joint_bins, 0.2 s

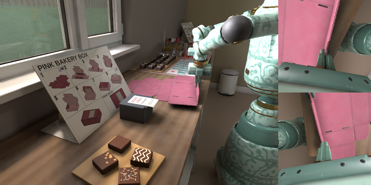R joints 72 33 -77 112 104 -104 20, 422 -80 100, 1 18 -98, 100 -4 1, 0. L joints 93 31 -112 108 101 -69 5, 417 87 51, -2 -18 -98, -100 3 2, 3. Torso joints 320. Base. Camera 532 1109 425, 19 -90 -39, -98 -20 0

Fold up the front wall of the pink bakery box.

128 133 125 142 128 127 132 0 128 129 125 140 117 130 149 1 128 128 128 128
